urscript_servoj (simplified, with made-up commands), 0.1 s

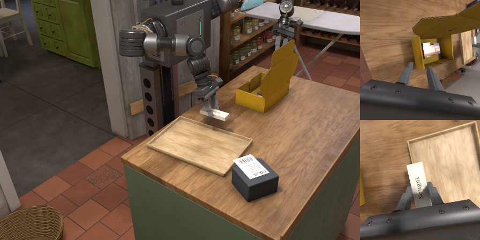R joints 118 53 -117 116 -68 -3 -35, 539 -354 111, 34 4 -94, 11 -99 0, 39. L joints 121 52 -113 114 -47 20 -38, 530 223 186, 21 -53 -82, -38 -82 43, 36. Torso joints 684. Base. Camera 1314 -1429 920, -56 63 -54, 76 65 -4
right: servoj([2.0606, 0.9224, -2.0363, 2.0230, -1.1854, -0.0561, -0.6102])
right: rq_move(165)
left: servoj([2.1093, 0.9113, -1.9773, 1.9864, -0.8275, 0.3483, -0.6677])
left: rq_move(170)
set_torso([0.684])
set_base([0.000, 0.000, 0.0000])

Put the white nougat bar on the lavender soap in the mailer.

right: servoj([2.0376, 0.7739, -1.9900, 2.0586, -1.2115, -0.0723, -0.3913])
right: rq_move(174)
left: servoj([2.1093, 0.9128, -1.9775, 1.9859, -0.8272, 0.3495, -0.6692])
set_base([0.000, 0.000, -0.0002])
